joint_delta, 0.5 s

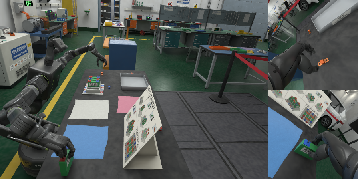R joints 134 85 -90 36 107 -73 -49, 448 -782 886, 21 -1 -98, 98 -4 21, 22, tips 15 27 124, 23 64 125, 6 65 124, -10 42 56, -22 42 51. L joints 144 90 -99 112 83 -83 29, 477 449 901, 0 0 -100, -99 -12 0, 49, tips 15 -15 124, 24 -79 125, 6 -79 125, -10 -41 66, -21 -39 59. Torso joints 101. Base. Camera 675 -1367 1513, 9 90 -44, 100 -6 8

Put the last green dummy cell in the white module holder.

R514524510571468497552486t502518495i498490497m499493497r500501500l500500500 L500501500500500500500501t500500500i500500500m500500500r500500500l500500500
